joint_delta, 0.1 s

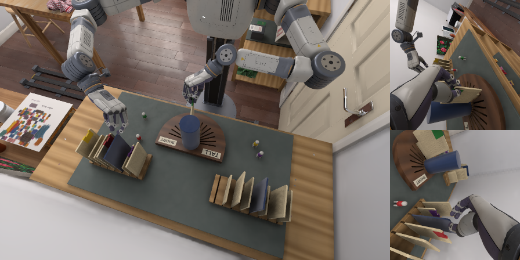R joints 82 51 -80 80 113 -45 -86, 695 -227 1086, 62 6 -78, -1 100 6, 16, tips 15 32 125, 23 62 126, 7 62 125, -10 40 67, -21 39 60. L joints 78 35 -88 127 43 -58 14, 464 -13 1029, 47 3 -88, -19 98 -7, 0, tips 15 -40 125, 23 -54 126, 6 -55 125, -10 -43 56, -22 -42 51. Torso joints 756. Base. Camera 910 128 1678, -43 -13 -89, -27 96 -1

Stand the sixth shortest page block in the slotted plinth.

R500500500500500500500501t500500500i500500500m500500500r500500500l501500500 L487501494494484508498500t504479492i498512495m500508495r500501500l500500500 B500500500
